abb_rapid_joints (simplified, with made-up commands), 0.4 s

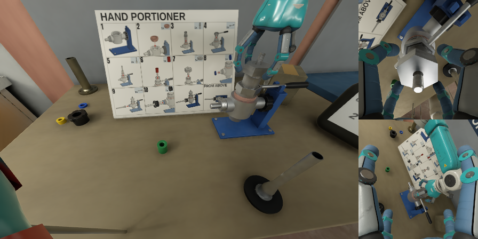R joints 66 56 -18 130 104 -70 112, 333 -82 1408, 17 83 -53, 94 -29 -16, 126, tips 0 -73 123, 72 0 123, 0 72 123, -72 0 123. L joints 84 20 -71 68 -95 89 6, 508 27 1119, 0 0 -100, 54 -84 0, 72, tips 0 43 123, 43 0 123, 0 -43 123, -43 0 123. Torso joints 628. Base. Head 30 43. Camera 148 41 1228, 63 36 -68, 50 -87 0
T_ROB_R: MoveAbsJ [65.6,56.4,-17.8,130.2,104.2,-69.9,111.7], v10, fine, tool0;
T_ROB_R: g_MoveTo 126.1;
T_ROB_R: Set_thumb [0.0,-72.6,123.2];
T_ROB_R: Set_index [72.4,0.0,123.3];
T_ROB_R: Set_middle [0.0,72.4,123.3];
T_ROB_R: Set_ring [-72.4,0.0,123.3];
T_ROB_L: MoveAbsJ [84.4,19.8,-71.4,67.8,-94.9,89.4,6.2], v10, fine, tool0;
T_ROB_L: g_MoveTo 71.9;
T_ROB_L: Set_thumb [0.0,42.5,122.6];
T_ROB_L: Set_index [42.5,0.0,123.0];
T_ROB_L: Set_middle [0.0,-42.8,122.6];
T_ROB_L: Set_ring [-42.8,0.0,123.1];
Set_torso [628.4];
Set_base [0.0,0.0,0.0];
Set_head [29.7,43.0];

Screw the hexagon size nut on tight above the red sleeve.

T_ROB_R: MoveAbsJ [65.5,56.4,-17.9,130.3,104.1,-69.8,111.7], v10, fine, tool0;
T_ROB_L: MoveAbsJ [83.1,19.1,-69.1,67.2,-96.7,90.9,58.3], v30, fine, tool0;
T_ROB_L: g_MoveTo 72.6;
T_ROB_L: Set_thumb [0.0,42.8,122.6];
T_ROB_L: Set_index [43.4,0.0,123.0];
T_ROB_L: Set_middle [0.0,-43.1,122.6];
T_ROB_L: Set_ring [-43.7,0.0,123.1];
Set_base [-0.1,0.0,0.0];
